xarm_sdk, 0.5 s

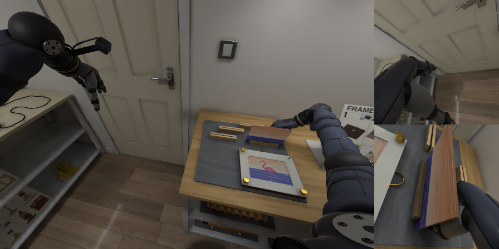R 482 -616 32, -9 4 -99, 72 69 -4, 13, tips 15 32 124, 23 60 125, 5 60 125, -9 41 57, -21 40 52. L 610 142 341, 0 0 -100, -100 0 0, 96, tips 15 12 123, 21 -106 124, 4 -106 125, -13 -107 122, -28 -104 102. Base. Camera 131 -24 587, 72 -21 -66, -28 -96 0
right.set_servo_cartesian([481.9, -615.7, 32.0, -177.9, -5.6, 133.8])
right.set_gripper_position(117)
right.move_thumb(15.2, 32.1, 123.8)
right.move_index(23.3, 60.3, 125.0)
right.move_middle(5.4, 60.3, 124.5)
right.move_ring(-9.4, 40.6, 57.3)
right.move_little(-21.3, 40.5, 52.3)
left.set_servo_cartesian([609.7, 141.8, 341.1, -180.0, 0.0, -89.7])
left.set_gripper_position(850)
left.move_thumb(15.1, 12.0, 123.1)
left.move_index(21.1, -105.7, 124.2)
left.move_middle(4.0, -106.2, 125.3)
left.move_ring(-12.5, -106.9, 121.5)
left.move_little(-28.1, -104.4, 102.2)
base.move(0.0, 0.0, 0.0)

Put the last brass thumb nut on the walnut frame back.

right.set_servo_cartesian([483.2, -616.1, 100.8, -178.3, -5.8, 133.9])
right.set_gripper_position(0)
right.move_thumb(15.2, 46.1, 119.8)
right.move_index(21.9, 52.4, 122.3)
right.move_middle(5.4, 53.6, 121.7)
right.move_ring(-10.1, 43.2, 55.8)
right.move_little(-21.6, 42.2, 50.7)
left.set_servo_cartesian([609.4, 141.9, 341.1, -180.0, 0.0, -89.7])
base.move(-0.1, -0.2, 0.0)
